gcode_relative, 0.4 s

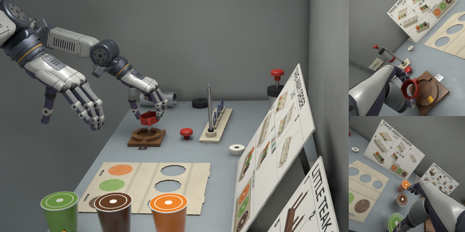R 447 58 251, 0 0 -100, 100 0 0, 96, tips 15 -12 123, 21 106 124, 4 106 125, -13 107 122, -28 104 102. L 420 570 71, 10 4 -99, -99 4 -10, 50, tips 15 -14 124, 24 -79 125, 6 -79 125, -10 -42 57, -22 -42 52. Base. Camera 942 -838 614, -28 89 -35, 96 28 -7

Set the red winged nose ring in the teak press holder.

T2 G91 G1 X-0.1 Y-20.4 Z-13.3 A0.4 B-1.8 C-8.0 S35.5
